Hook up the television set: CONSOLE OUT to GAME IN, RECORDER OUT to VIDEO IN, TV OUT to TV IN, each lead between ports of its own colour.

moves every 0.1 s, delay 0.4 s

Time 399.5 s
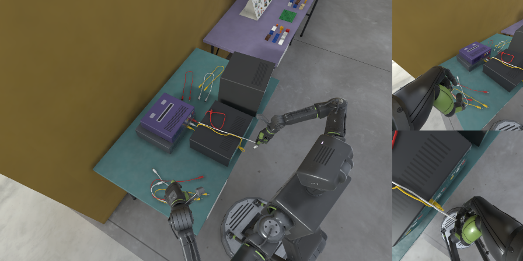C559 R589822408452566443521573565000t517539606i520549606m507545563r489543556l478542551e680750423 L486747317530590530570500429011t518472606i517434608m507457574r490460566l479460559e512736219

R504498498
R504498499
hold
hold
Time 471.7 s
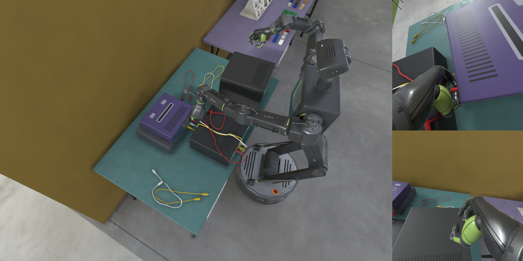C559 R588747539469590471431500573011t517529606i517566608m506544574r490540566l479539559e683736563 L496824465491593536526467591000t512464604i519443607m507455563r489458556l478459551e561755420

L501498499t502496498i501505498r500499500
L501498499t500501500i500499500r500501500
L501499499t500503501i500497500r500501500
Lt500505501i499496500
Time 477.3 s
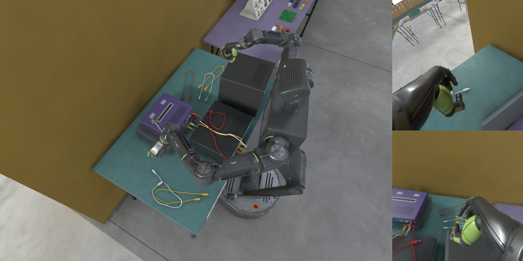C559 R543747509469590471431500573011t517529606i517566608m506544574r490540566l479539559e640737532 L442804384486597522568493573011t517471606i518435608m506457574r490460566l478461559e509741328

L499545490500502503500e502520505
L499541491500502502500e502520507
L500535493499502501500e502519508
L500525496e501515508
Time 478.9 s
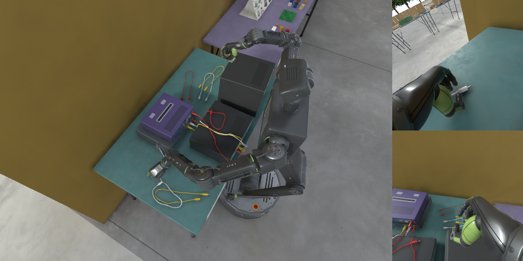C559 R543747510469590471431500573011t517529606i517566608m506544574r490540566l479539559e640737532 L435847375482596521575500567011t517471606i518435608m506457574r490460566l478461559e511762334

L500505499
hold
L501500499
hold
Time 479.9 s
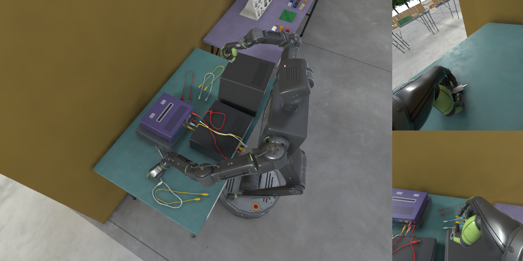C559 R543747510469590471431500573011t517529606i517566608m506544574r490540566l479539559e640737532 L434853376482596520575500567010t517471606i518435608m506457574r490460566l478461559e512767340

Lt500498500i501505500
Lt500498500i501505500
Lt501499498i501503498
Lt501492495i501509494m500500497r500500498l501499498
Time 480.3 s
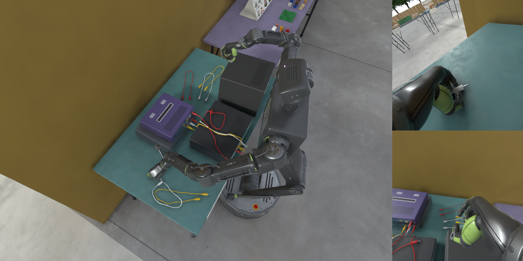C559 R543747510469590471431500573011t517529606i517566608m506544574r490540566l479539559e640737532 L434853376482596520575500567003t517467606i518440608m506457574r490460566l478461559e512766339

Lt502485491i503514490r500500497
Lt502484491i503515490m500500497r500500497l501499497
Lt502483491i504516490m500500497r500500497
Lm500500497r500500497l500500498
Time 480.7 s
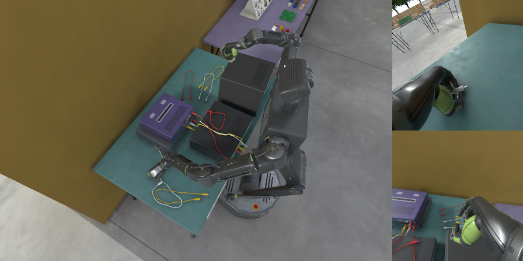C559 R543747510469590471431500573011t517529606i517566608m506544574r490540566l479539559e640737532 L434852376482596520575500567001t518466606i519443607m506456573r490460565l479461559e512766339

Li503517490m500500497r500500497l500500498
L501500499m500500497r500500497l500500498
hold
Lt501483490i503517489m500500497r500499497l500499498
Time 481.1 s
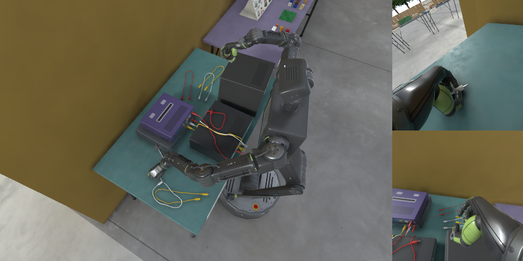C559 R543747510469590471431500573011t517529606i517566608m506544574r490540566l479539559e640737532 L434852376482596520575500567000t518465605i519444607m506456570r490460562l479460556e512766339

L500500499
L500501499
L501500499m500499498r500499499l500499499
L501498499
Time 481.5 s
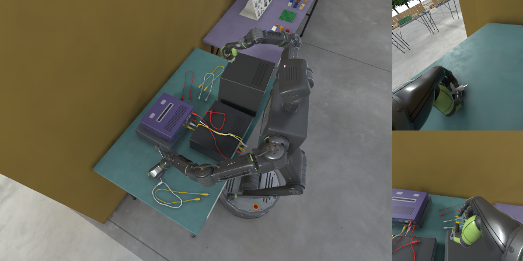C559 R543747510469590471431500573011t517529606i517566608m506544574r490540566l479539559e640737532 L434853376482596520575500567000t518465606i519444608m506456566r490459559l478460553e512766339

L501495499
L501491499r500499499l500500499
L500488499e498491496
L500491499e498493499
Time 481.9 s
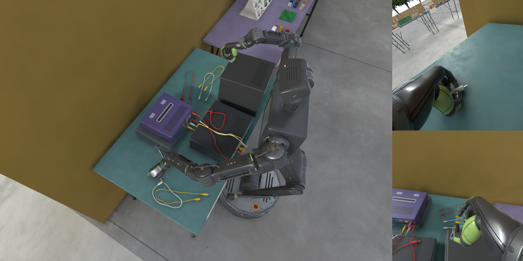C559 R543747510469590471431500573011t517529606i517566608m506544574r490540566l479539559e640737532 L434853376482596520575500567000t518465606i519444608m506455563r490458557l478458552e512766339

hold
hold
hold
hold
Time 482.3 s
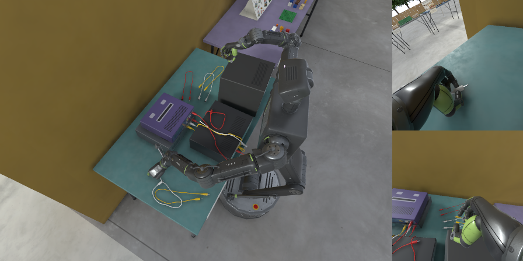C559 R543747510469590471431500573011t517529606i517566608m506544574r490540566l479539559e640737532 L434849376482596521575500567000t518465606i519444608m506455563r490457556l478458551e511764338

hold
L502487499500501501500
L504475500500503503500
L507466500500505504500
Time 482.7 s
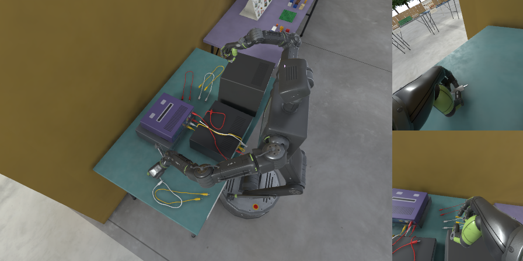C559 R543747510469590471431500573011t517529606i517566608m506544574r490540566l479539559e640736532 L434849376482596520575500567000t518465606i519444608m506455563r490457556l478458551e511764338

L511463501500507505500e502477474
L513459503500509506500e503476474
L516459504500510507500e506479473
L518457504501509507500e508480473
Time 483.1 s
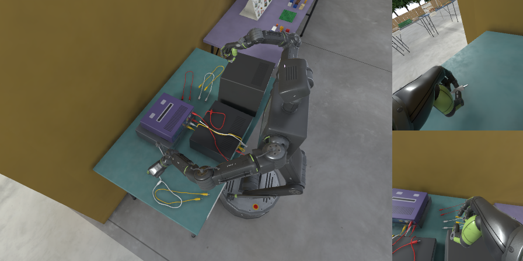C559 R543747510469590471431500573011t517529606i517566608m506544574r490540566l479539559e640736532 L436840376479596521577503563000t518465606i519444608m506455563r490457556l478458551e511759331

L520454504501509506500e510479473
L520453504501508505500e511480475
L520453504501508505500e511481478
L520454504501508505500e511481480
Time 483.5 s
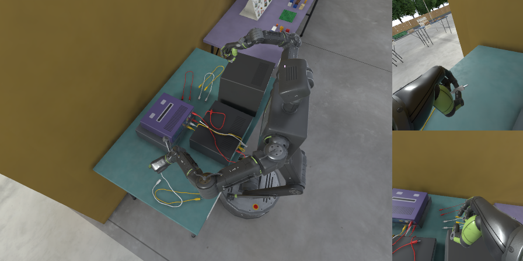C559 R543747510469590471431500573011t517529606i517566608m506544574r490540566l479539559e640737532 L442822378473593525584511552000t518465606i519444608m506455563r490457556l478458551e513749319

L520453505501508505500
L520454505501508505500
L520453504502508505500
L520453504502507505500e513484485
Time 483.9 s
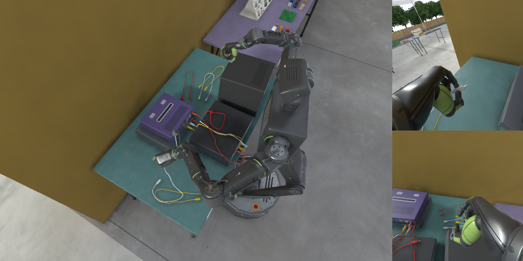C559 R543747510469590471431500573011t517529606i517566608m506544574r490540566l479539559e640736532 L449804380469591529589517543000t518465606i519444608m506455563r490457556l478458551e517742311

L520453504501507505500e512482488
L520453504501508504500
L520455504502508504500
L520454505502508505500
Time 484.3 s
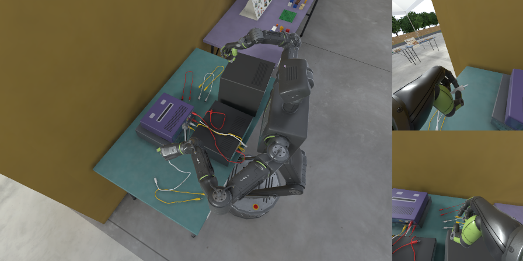C559 R543747509469590471431500573011t517529606i517566608m506544574r490540566l479539559e640736532 L459781383465587535592524532000t518465606i519444608m506455563r490457556l478458551e524734301

L520453505502508505500t502483490i504517487
L520453504502508505500
L520454504502509505500e513488491
L520454504503509505500e513488492
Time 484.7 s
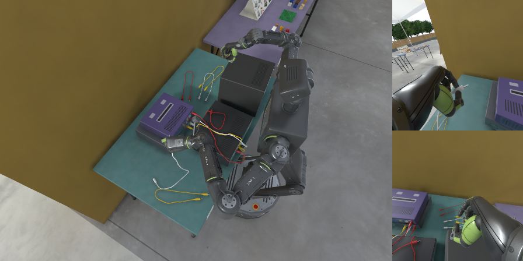C559 R543747510469590471431500573011t517529606i517566608m506544574r490540566l479539559e640737533 L467761385464583541593530522000t518465606i519444608m506455563r490457556l478458551e529728296

L520454504503509505500e511492493
L517453503503510505500e511492494
L514452503503509504500
L510456502502507503500
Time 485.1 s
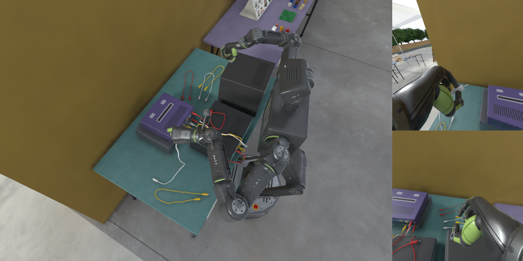C559 R543747510469590471431500573011t517529606i517566608m506544574r490540566l479539559e640736533 L475743387463580548593535512000t518465606i519444608m506455563r490457556l478458551e533725293

L505465501502505502500
L502480500
L501493499
hold
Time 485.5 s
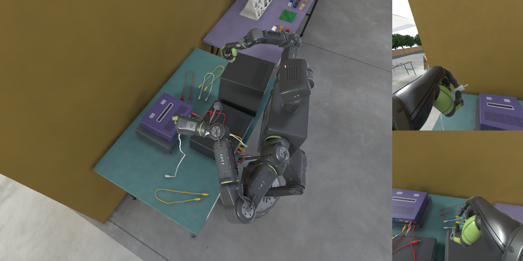C559 R543747509469590471431500573011t517529606i517566608m506544574r490540566l479539559e640737533 L482720389465575556591542501000t518465606i519444608m506455563r490457556l478458551e538720291

hold
hold
hold
hold
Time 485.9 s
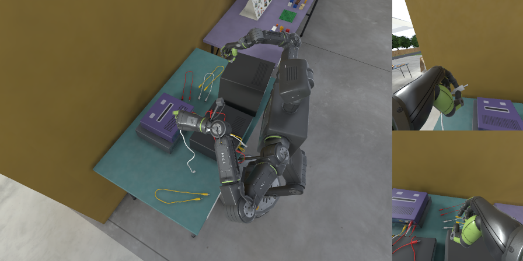C559 R543747510469590471431500573011t517529606i517566608m506544574r490540566l479539559e640737533 L482715389466574558591542500000t518465606i519444608m506455563r490457556l478458551e538719291

hold
hold
hold
hold
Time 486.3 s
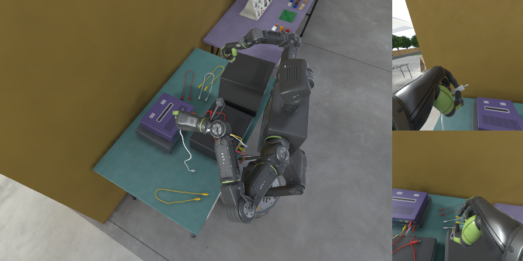C559 R543747509469590471431500573011t517529606i517566608m506544574r490540566l479539559e640737533 L482715389466574558591542500000t518465606i519444608m506455563r490457556l478458551e538719291

hold
hold
hold
L501512500499499500500
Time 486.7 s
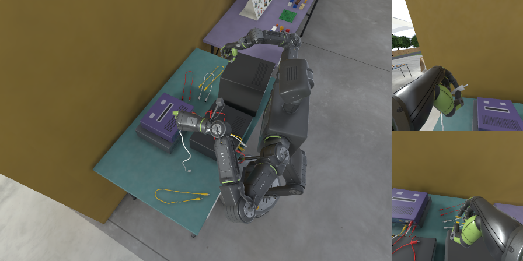C559 R543747510469590471431500573011t517529606i517566608m506544574r490540566l479539559e640737533 L482715389466574558591542500000t518465606i519444608m506455563r490457556l478458551e538719291

L501526500499498499500
L501538500499497496500
L503544501498495494500e496507501
L505544503497492491500e491499507
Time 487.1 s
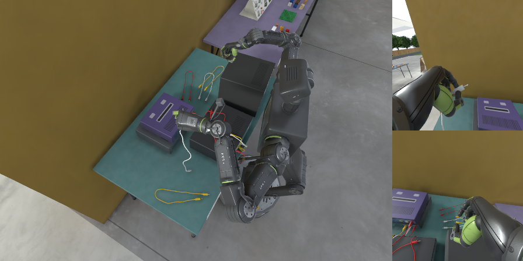C559 R543747510469590471431500573011t517529606i517566608m506544574r490540566l479539559e640737533 L482716389466574558591542500000t518465606i519444608m506455563r490457556l478458551e538719291

L507539504497489488500
L509537505497489487500
L511538505497489486500
L512541505497489486500
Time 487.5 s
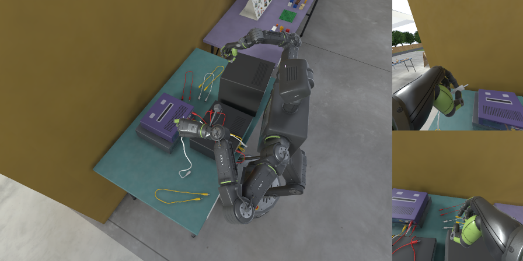C559 R543747509469590471431500573011t517529606i517566608m506544574r490540566l479539559e640736533 L483736390468579553594534506000t518465606i519444608m506455563r490457556l478458551e536722291

L513544506498489486500e481499520
L514546506499490486500e482502520
L514545505499491487500e483507519
L512541504500492488500e485510518
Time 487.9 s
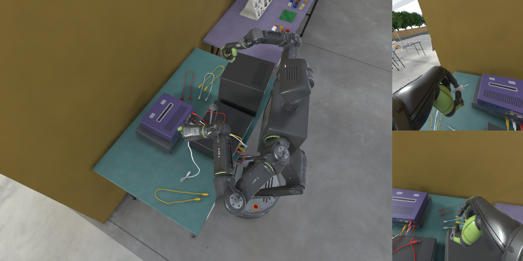C559 R543747510469590471431500573011t517529606i517566608m506544574r490540566l479539559e640736532 L487751392475586545597517520000t518465606i519444608m506455563r490457556l478458551e530721297

L510533503500494490500e489508513
L506518502500497495500e494504507
Le498501502
hold
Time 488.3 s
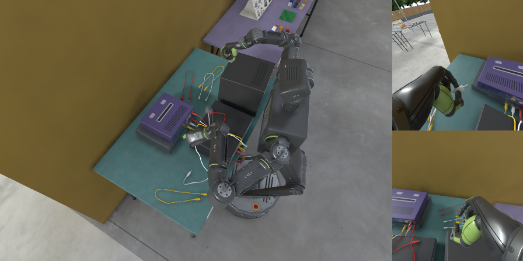C559 R543747510469590471431500573011t517529606i517566608m506544574r490540566l479539559e640736533 L494774395488591541593496535000t518465606i519444608m506455563r490457556l478458551e521724307

L501498498500500500500
hold
hold
hold
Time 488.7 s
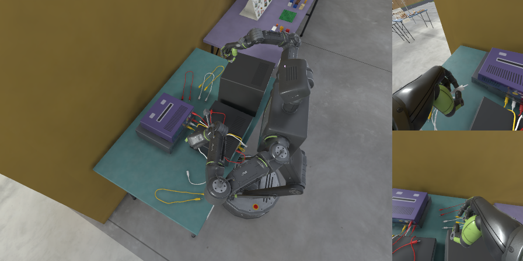C559 R543747510469590471431500573011t517529606i517566608m506544574r490540566l479539559e640737533 L495779395491591540592492538000t518465606i519444608m506455563r490457556l478458551e519725309

hold
hold
B497499502
B488496508
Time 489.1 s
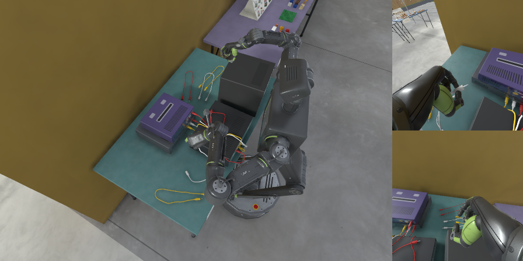C559 R543747510469590471431500573011t517529606i517566608m506544574r490540566l479539559e640737533 L495779395491591540592492538000t518465606i519444608m506455563r490457556l478458551e519725309

B476492516
B464488524
L507496500 B455485529
Lt501483491 B447482534
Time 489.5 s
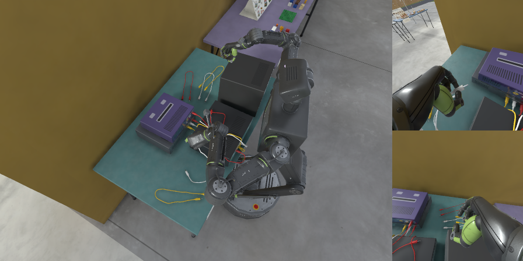C559 R543748509469591470431500572011t517529606i517566608m506544574r490540566l479539559e640737533 L496779395491591540592492538000t518465606i519444608m506455563r490457556l478458551e520725309

B442479538
B441478539
B442479538
B444480537
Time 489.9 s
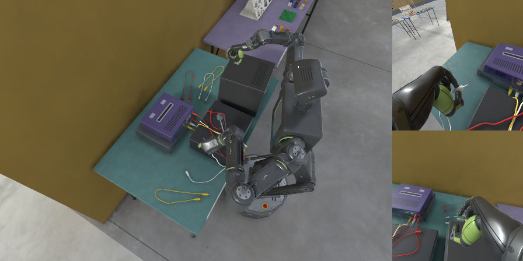C559 R556747504472590468425500566011t517529606i517566608m506544574r490540566l479539559e650737536 L519779385487591540588492547000t518465606i519444608m506455563r490457556l478458551e551725302

B449482534
B457485529
B467489522
B478493515
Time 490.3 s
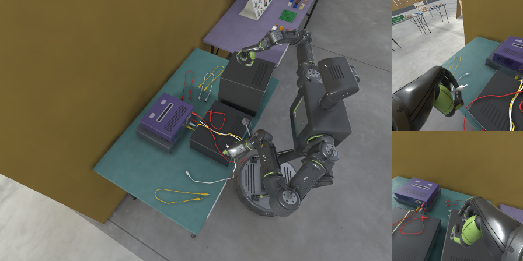C559 R571747499476590465417500556011t517529606i517566608m506544574r490540566l479539559e660737542 L548779377483591538582492556000t518465606i519444608m506455563r490457556l478458551e590725298

B490497507
hold
hold
hold
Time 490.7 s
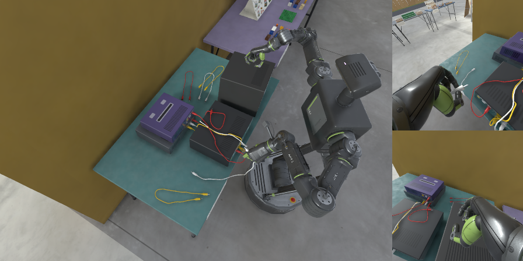C559 R581747497478590463414500550011t517529606i517566608m506544574r490540566l479539559e666737546 L567778374480591536578493562000t518465606i519444608m506455563r490457556l478458551e613725298

hold
hold
hold
hold
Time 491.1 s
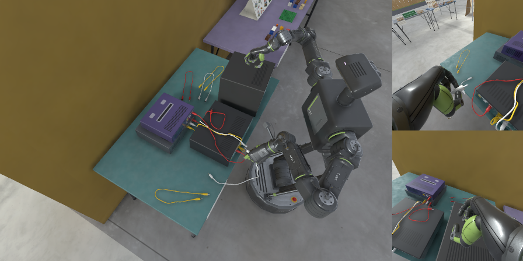C559 R579748496479591463414500550011t517529606i517566608m506544574r490540566l479539559e666737546 L566779373480591536578492563000t518465606i519444608m506455563r490457556l478458551e614725298

hold
hold
hold
hold
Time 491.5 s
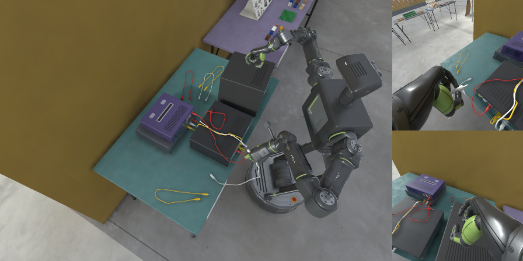C559 R580747497478590463414500550011t517529606i517566608m506544574r490540566l479539559e666737546 L567779374480591536578492562000t518465606i519444608m506455563r490457556l478458551e614725298

L505511502501498497500
L507526505503495493500
L509539508504493490500
L512546509505492489500e485520511
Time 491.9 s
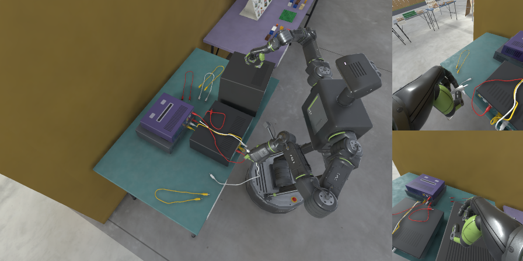C559 R580747497479590463414500550011t517529606i517566608m506544574r490540566l479539559e666737546 L566779373480591536578492562000t518465606i519444608m506455563r490457556l478458551e614725298

L513549510507491488500e487523511
L513549510508491487500e489526510
L513548510508491487500e492527508
L511547509509491488500e496527505
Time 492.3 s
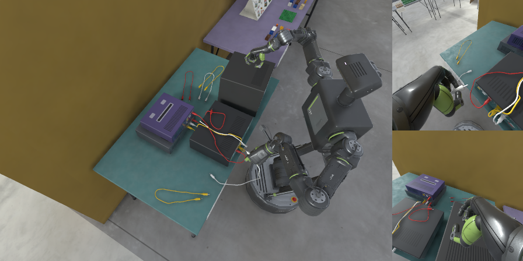C559 R580747497479590463414500550011t517529606i517566608m506544574r490540566l479539559e666737546 L570795377489591540569478569000t518465606i519444608m506455563r490457556l478458551e608732302

L506545510508493489500e496527507
L499540510507494491500e495522509
L494533509505496494500
L492523506503498498500
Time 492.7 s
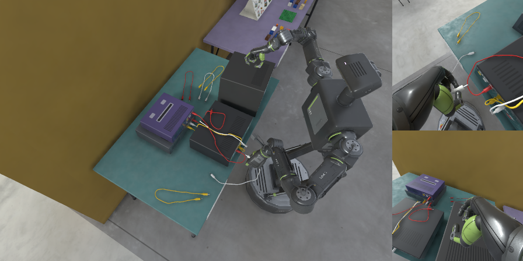C559 R580748497479590463414500550011t517529606i517566608m506544574r490540566l479539559e666737546 L576817382501587550553457573000t518465606i519444608m506455563r490457556l478458551e605744305

L495512503
L499503500
L501499499500500500500
hold
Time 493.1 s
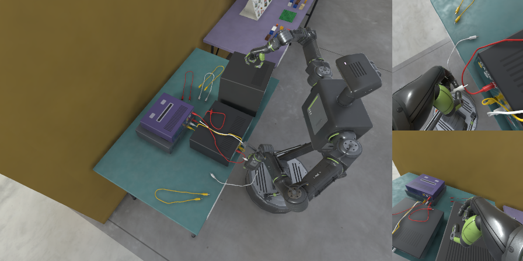C559 R580747497479590463414500550011t517529606i517566608m506544574r490540566l479539559e666736546 L575831386505583556544448573000t518465606i519444608m506455563r490457556l478458551e603751309

hold
hold
hold
hold
